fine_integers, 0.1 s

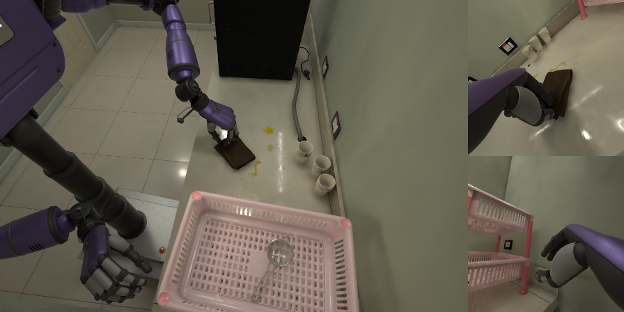R 499 -307 164, 87 -22 -45, 22 -63 74, 50, tips 26 44 218, 37 120 220, 7 120 219, -22 121 213, -48 125 191. L 602 395 46, 0 0 -100, -100 -3 0, 12, tips 27 -62 218, 41 -96 219, 11 -103 219, -17 -71 116, -37 -69 104. Camera 837 -336 1031, -13 54 -83, 98 21 -1
49908,-30676,16355,21047,8059,11407,4964,2598,4424,21764,3657,12009,21965,719,12005,21883,-2173,12065,21279,-4840,12499,19099,60158,39475,4627,-22576,21824,23,1156,2663,-6166,21770,4126,-9613,21931,1090,-10270,21905,-1709,-7068,11572,-3741,-6874,10423

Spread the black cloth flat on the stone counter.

49898,-30700,16354,21046,8060,11406,4972,2601,4395,21769,3653,12025,21898,721,12009,21883,-2175,12063,21283,-4839,12483,19098,60512,39406,4570,-22448,21697,-288,331,2663,-6666,21770,4125,-9113,21931,1090,-9770,21905,-1793,-7071,11545,-3702,-6878,10426
